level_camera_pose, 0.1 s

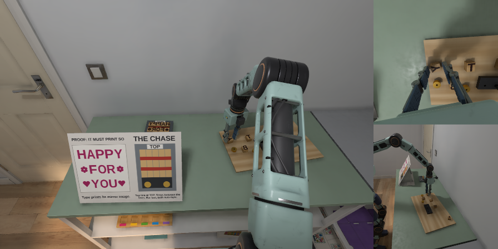R 226 718 628, 0 100 -2, 92 0 38, 42. Base. Camera 1567, 0 71 71, 100 0 0
R556680407500600498592500538042 B500500500

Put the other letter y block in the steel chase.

R556680407500600499592500538042
